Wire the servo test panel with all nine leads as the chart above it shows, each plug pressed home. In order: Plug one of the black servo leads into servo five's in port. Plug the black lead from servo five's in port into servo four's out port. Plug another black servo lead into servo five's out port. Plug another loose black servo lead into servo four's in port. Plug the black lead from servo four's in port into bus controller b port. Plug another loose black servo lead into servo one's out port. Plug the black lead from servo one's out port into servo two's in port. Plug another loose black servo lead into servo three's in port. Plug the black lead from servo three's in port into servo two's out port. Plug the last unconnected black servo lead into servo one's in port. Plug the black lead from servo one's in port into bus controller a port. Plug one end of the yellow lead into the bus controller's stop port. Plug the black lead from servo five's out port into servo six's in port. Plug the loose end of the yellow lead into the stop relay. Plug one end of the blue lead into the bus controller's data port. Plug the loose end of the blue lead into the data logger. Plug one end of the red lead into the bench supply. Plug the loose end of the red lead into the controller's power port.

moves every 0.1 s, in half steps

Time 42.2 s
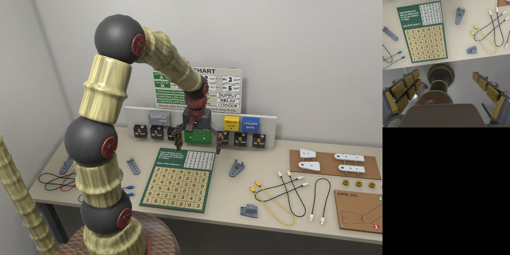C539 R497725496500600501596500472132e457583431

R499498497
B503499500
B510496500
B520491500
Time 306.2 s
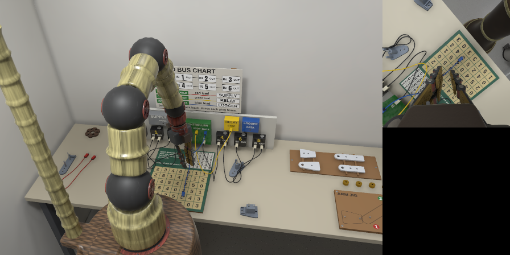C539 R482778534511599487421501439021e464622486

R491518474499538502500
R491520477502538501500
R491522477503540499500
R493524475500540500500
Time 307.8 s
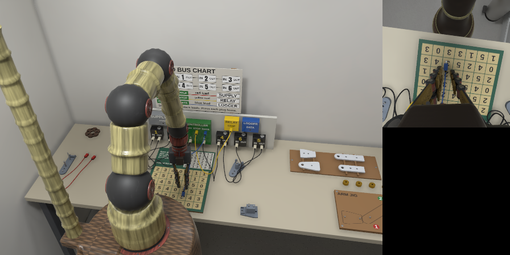C539 R476796521500599483400500502021e467633489

R502534497502500501500
R502538497
R503530499
R501520498
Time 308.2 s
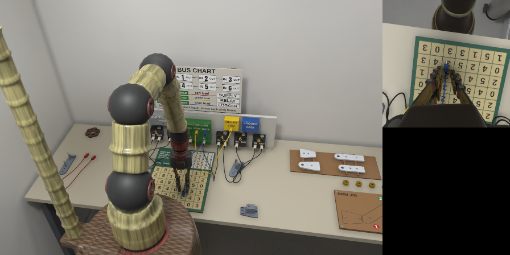C539 R476804521499599483400500502021e468639492

R501512496
R501504498
hold
hold
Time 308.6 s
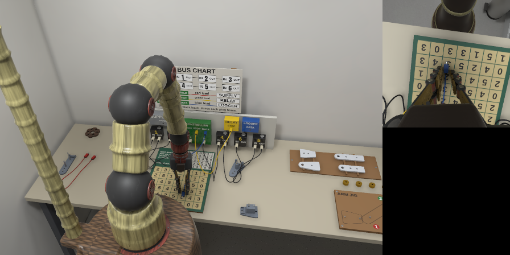C539 R476805521499599484400500502021e468640493

R501500498500500500479
hold
hold
hold
hold
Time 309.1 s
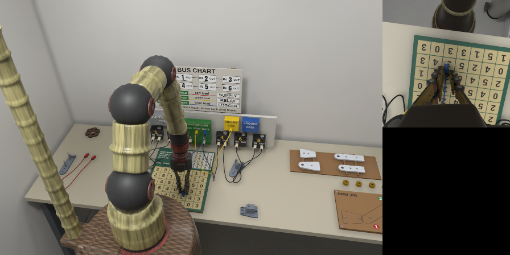C539 R476806521500599484400500503013e468640493

hold
hold
hold
R502484497
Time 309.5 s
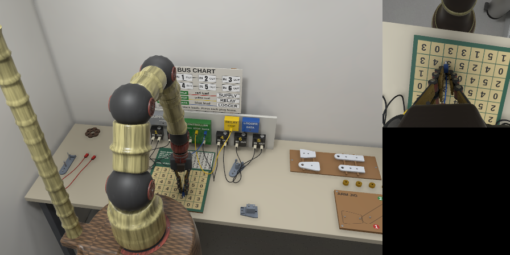C539 R476806521500599484400500503012e468640493

R506460499
R513434502500498500500
R522418503500496500500
R528416505500488500500
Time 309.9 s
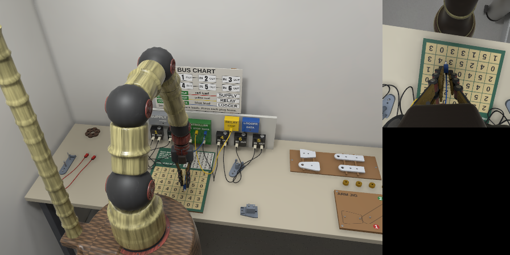C539 R479792521500599485400500500012e468631488

R530420506500474500500
R527428506497464501500
R525432505497460501500
R525436505498460499500
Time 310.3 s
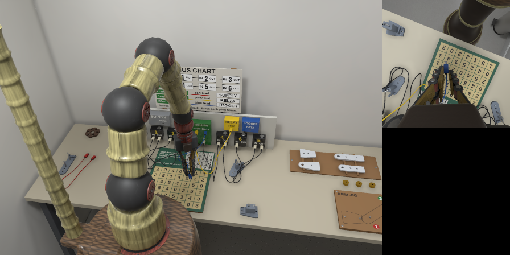C539 R485778523504599485403500475012e468620482

R525438505498460499500
R528444505498462499500
R532446510500462500500
R533452508499460502500
